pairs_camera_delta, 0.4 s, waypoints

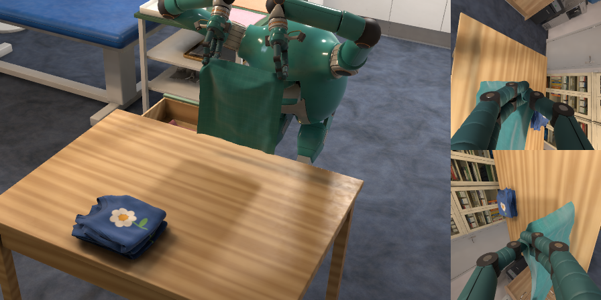R -56 -287 2021, -25 95 -19, 34 27 90, 0, tips 0 -5 146, 12 0 146, -12 5 148. L 167 -229 1924, 2 97 -26, -29 -24 -93, 0, tips 0 3 145, 12 -3 147, -12 -4 148. Base. Camera 1978, 2 -84 -55

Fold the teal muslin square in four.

R: position x=+1 y=-6 z=-2 rotation rx=+1.2 ry=-2.3 rz=+0.5 thumb thumb_x=+0 thumb_y=+16 thumb_z=-9 index index_x=+0 index_y=-12 index_z=-6 middle middle_x=+0 middle_y=-15 middle_z=-8 | L: position x=+3 y=+4 z=+3 rotation rx=-0.1 ry=+0.6 rz=-0.5 thumb thumb_x=+0 thumb_y=-16 thumb_z=-9 index index_x=+0 index_y=+14 index_z=-7 middle middle_x=+0 middle_y=+16 middle_z=-8
